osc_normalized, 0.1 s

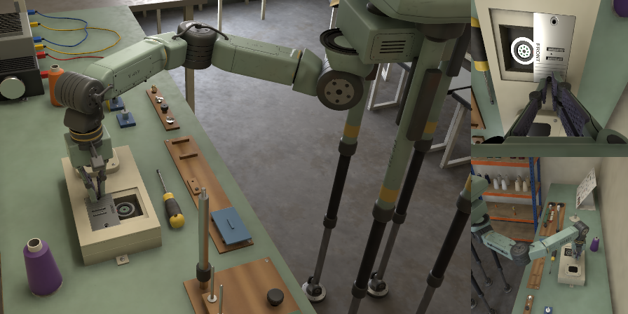R 810 155 880, 0 0 -100, 96 30 0, 8. Base. Camera 668 1017 1626, -15 -78 -61, -99 16 4

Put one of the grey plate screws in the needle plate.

[-0.006, 0.002, 0.006, 0.001, 0.001, -0.354, 0.88, 0.000, 0.000, 0.000]
